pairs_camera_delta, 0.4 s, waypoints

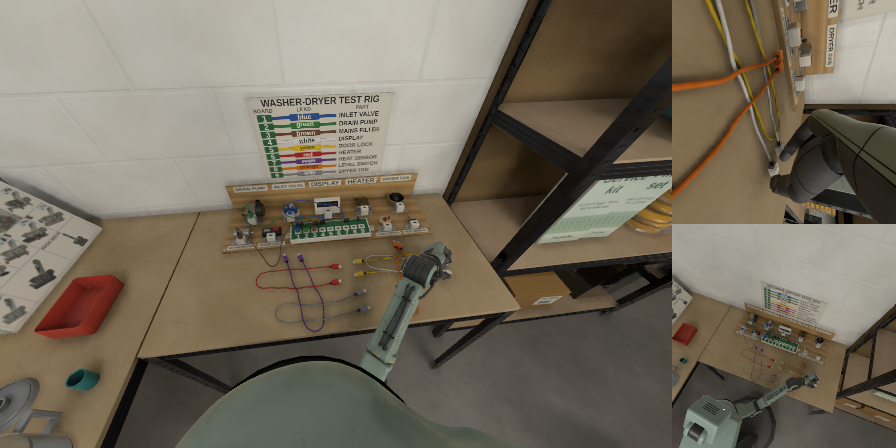R 379 157 782, 73 50 46, 7 -73 68, 14, tips 19 33 149, 20 79 151, 8 53 90, -13 49 79. Base. Head -17 46. Camera 1516, 0 -70 -72

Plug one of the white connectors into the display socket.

position x=+1 y=+8 z=+7 rotation rx=+0.0 ry=+0.0 rz=-0.1 grip=-3 thumb thumb_x=+1 thumb_y=+2 thumb_z=+0 index index_x=+0 index_y=-2 index_z=-1 middle middle_x=+0 middle_y=-1 middle_z=-1 ring ring_x=+0 ring_y=+0 ring_z=+0 | base forward=+0 left=+0 turn_left=+0.0
